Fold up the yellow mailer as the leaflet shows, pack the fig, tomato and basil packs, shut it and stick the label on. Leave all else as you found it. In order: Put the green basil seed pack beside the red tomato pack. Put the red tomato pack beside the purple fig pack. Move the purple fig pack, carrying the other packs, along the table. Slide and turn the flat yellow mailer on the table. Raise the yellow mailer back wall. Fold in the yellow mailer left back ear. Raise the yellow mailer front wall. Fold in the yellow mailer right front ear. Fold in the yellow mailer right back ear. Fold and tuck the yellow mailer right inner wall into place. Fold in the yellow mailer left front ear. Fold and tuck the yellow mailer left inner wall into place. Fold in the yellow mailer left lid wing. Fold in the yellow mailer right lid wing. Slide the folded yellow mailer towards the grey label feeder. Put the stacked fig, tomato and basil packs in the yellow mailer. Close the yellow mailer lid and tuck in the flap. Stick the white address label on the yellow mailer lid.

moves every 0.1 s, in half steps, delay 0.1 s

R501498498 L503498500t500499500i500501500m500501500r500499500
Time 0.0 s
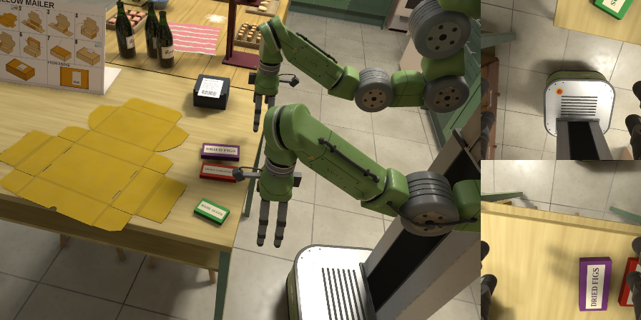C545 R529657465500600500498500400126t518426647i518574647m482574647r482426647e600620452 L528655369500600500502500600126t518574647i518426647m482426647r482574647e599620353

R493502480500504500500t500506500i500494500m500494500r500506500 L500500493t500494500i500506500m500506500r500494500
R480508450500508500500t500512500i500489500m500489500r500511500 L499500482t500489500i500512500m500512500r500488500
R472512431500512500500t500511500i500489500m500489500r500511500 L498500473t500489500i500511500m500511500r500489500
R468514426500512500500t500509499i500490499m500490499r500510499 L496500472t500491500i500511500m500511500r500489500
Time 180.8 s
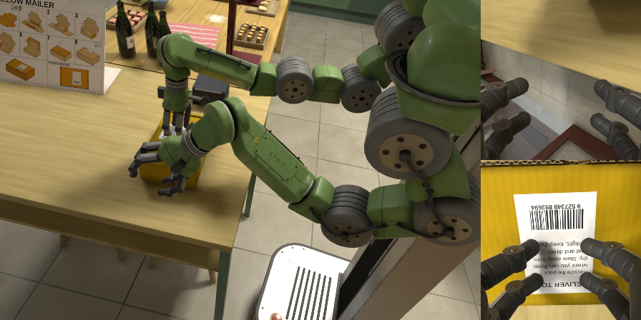C545 R468664449497600501484500401036t518474646i518526647m482526646r482474646e544614446 L461647383436576508576564491059t518538647i518462647m482462647r482538647e566633353

R534512495
R508520499
R500522500
R502512501
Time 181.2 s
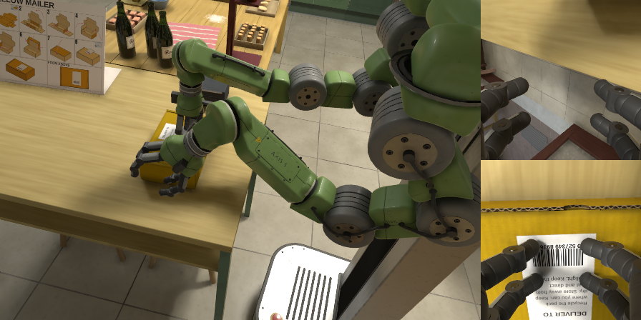C545 R475667448497600501484500401036t518474646i518526646m482526646r482474646e552618446 L461646383436576508576565491059t518538647i518462647m482462647r482538647e566633353

R504512501
hold
Ri500501501
R504508501m500501501r500499501
R504488501
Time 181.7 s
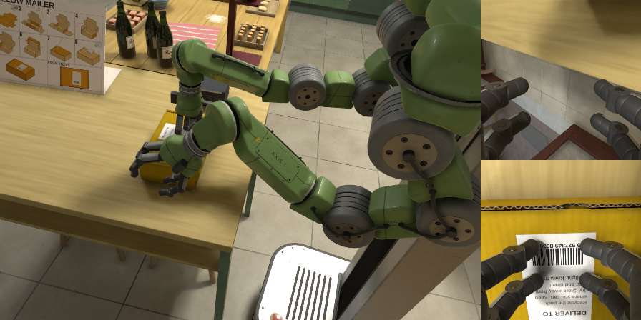C545 R475667448497600501484500401036t518474646i518525646m482526646r482474646e552619446 L461646383436576508576565491059t518538647i518462647m482462647r482538647e566633353

R505464504500500500500 L502498501
R507444520501500506500
R516442539502500511500t500497500i500503500m500502500r500498500
R522452561503500520500t500492500i500508499m500508499r500492499
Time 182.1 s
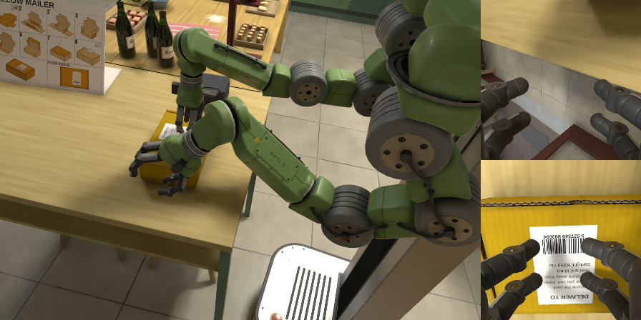C545 R475659451494600501484500401037t518474646i518527647m482527647r482473647e553616446 L461646383436576508576565491059t518538647i518462647m482462647r482538647e566633353

R524464575504500525500t500489500i500511499m500511499r500489499
R525470584504500525500m500509500e545536524 Le497498500
R525470584504500525500i500505500r500495500
R525470584505500526500
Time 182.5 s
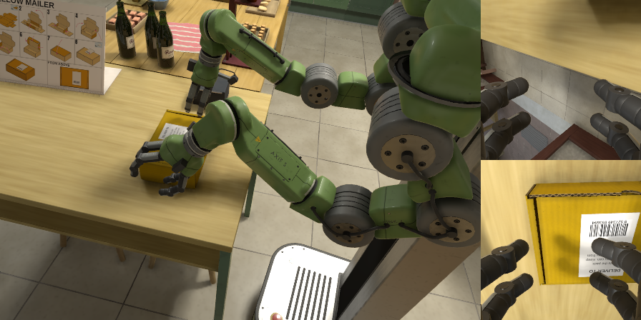C545 R480651467476597503484499401058t518463646i518537646m482537647r482463646e563620451 L461646383436576508576565491059t518538647i518462647m482462647r482538647e566633353

R522470577506500525500
R515482546
R506494515502500504500
hold
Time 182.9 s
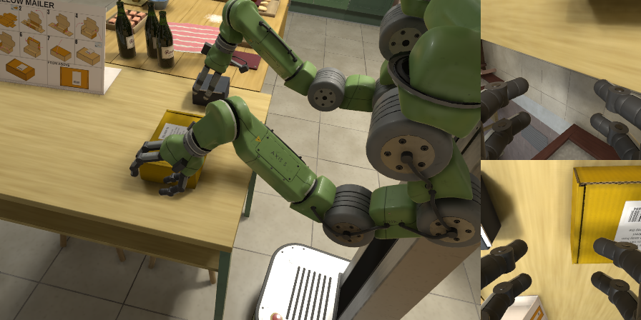C545 R483646480463593506485500401060t518462646i518538646m482538647r482462646e570625455 L461646383436576508576565491059t518538647i518462647m482462647r482538647e566633353

hold
hold
hold
hold
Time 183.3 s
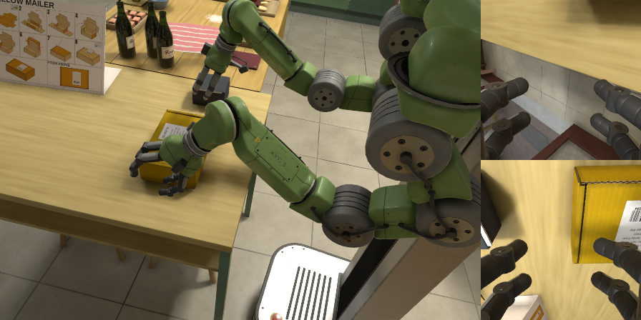C545 R483646480463593506485500401060t518462646i518538646m482538647r482462646e570625455 L461646383436576508576565491059t518538647i518462647m482462647r482538647e566633353

hold
hold
hold
hold
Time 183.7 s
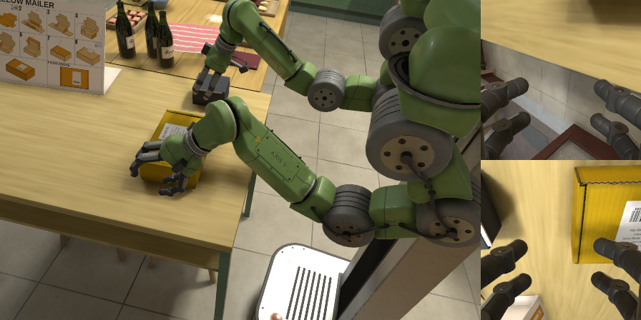C545 R483646480463593506485500401060t518462646i518538646m482538647r482462646e570625455 L461646383436576508576565491059t518538647i518462647m482462647r482538647e566633353

hold
hold
hold
hold
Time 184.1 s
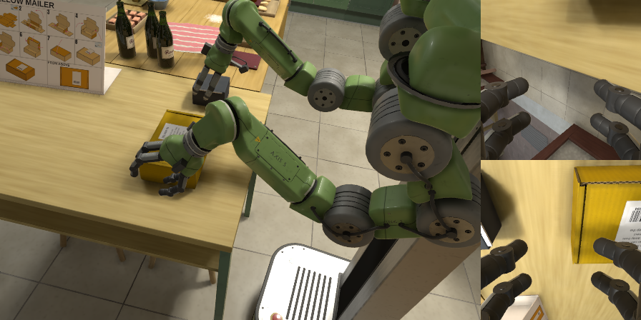C545 R483646480463593506485500401060t518462646i518538646m482538647r482462646e570625455 L461646383436576508576565491059t518538647i518462647m482462647r482538647e566633353

done
